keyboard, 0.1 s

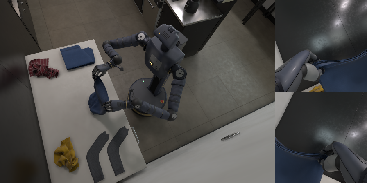R -189 1106 598, -49 65 -58, -64 -72 -27, 0, tips 16 49 121, 24 60 126, 5 57 125, -13 52 122, -27 54 109. L -102 1107 392, -75 65 5, 64 72 27, 0, tips 17 -44 122, 21 -59 126, 4 -58 124, -13 -53 122, -27 -54 109. Base. Camera 2252, 10 90 42, 99 -11 0

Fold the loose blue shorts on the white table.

R> d7 f7 w3 l2 L> d6 f7 w3 l1
